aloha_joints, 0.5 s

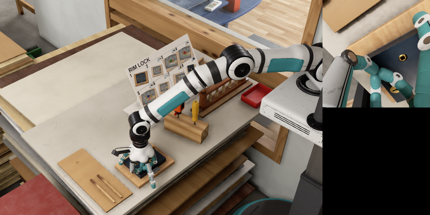R joints -60 74 51 0 55 147, 413 611 48, 0 0 -100, 5 -100 0, 3, tips 0 -7 133, 89 -29 145, 7 8 133, -6 7 132, -89 -29 145. Torso joints 885. Base. Camera -427 1341 1303, 54 -54 -64, -71 -71 0
[-1.045, 1.285, 0.896, 0.002, 0.962, 2.561, 0.02, 0.000, -0.007, 0.133, 0.089, -0.029, 0.145, 0.007, 0.008, 0.133, -0.006, 0.007, 0.132, -0.089, -0.029, 0.145, 0.885, 0.000, 0.000, 0.000]

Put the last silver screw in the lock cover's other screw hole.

[-1.046, 1.285, 0.902, -0.001, 0.950, 2.563, 0.00, 0.000, -0.005, 0.131, 0.089, -0.029, 0.145, 0.004, 0.005, 0.130, -0.003, 0.005, 0.130, -0.090, -0.029, 0.145, 0.885, 0.000, 0.000, 0.000]
